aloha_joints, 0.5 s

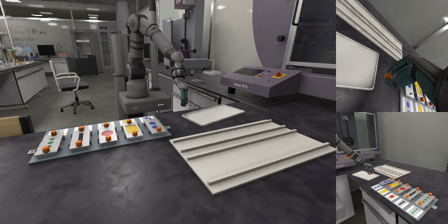R joints -8 8 19 124 116 -32 -88, 470 123 876, 7 -1 -100, 96 -27 7, 10, tips 12 28 104, 18 52 106, 3 50 104. Torso joints 459. Base. Camera 1146 -219 1112, -87 34 -35, 37 93 -1
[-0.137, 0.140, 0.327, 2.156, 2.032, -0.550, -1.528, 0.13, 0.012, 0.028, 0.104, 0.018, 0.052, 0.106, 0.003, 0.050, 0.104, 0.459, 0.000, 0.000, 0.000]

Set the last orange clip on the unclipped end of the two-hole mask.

[0.055, 0.088, 0.168, 2.218, 2.050, -0.442, -1.629, 0.00, 0.016, 0.039, 0.100, 0.017, 0.042, 0.102, 0.003, 0.048, 0.104, 0.459, 0.000, 0.000, 0.000]
